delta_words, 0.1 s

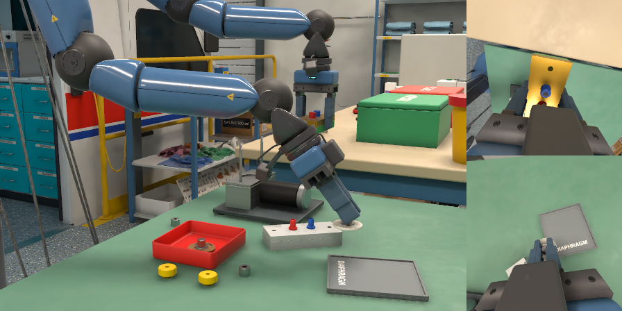R 190 263 827, 58 80 -17, -28 0 -96, 12. L 194 175 1249, 0 100 0, 89 0 -46, 58. Base. Camera 347, 0 20 98, 100 0 0

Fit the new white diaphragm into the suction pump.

R left 21 up 20 away 41 tipaway 0 close 11 L up 4 near 1 tipaway 0 close 11 B500500500
